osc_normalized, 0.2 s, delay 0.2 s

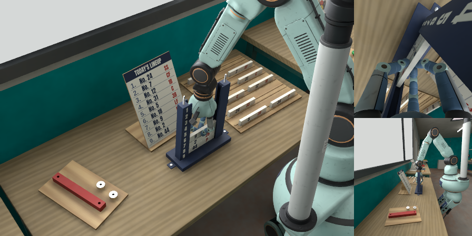R 355 128 91, -1 0 -100, 100 2 -1, 9, tips 0 -16 147, 10 6 144, -7 6 144. Base. Camera -317 796 1036, 55 -47 -69, -62 -78 3

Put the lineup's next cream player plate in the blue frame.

[0.000, 0.000, 0.000, 0.000, 0.000, 0.000, 0.82, 0.000, -0.054, 0.011, 0.017, 0.023, 0.006, -0.016, 0.031, 0.006, 0.000, 0.000, 0.000]
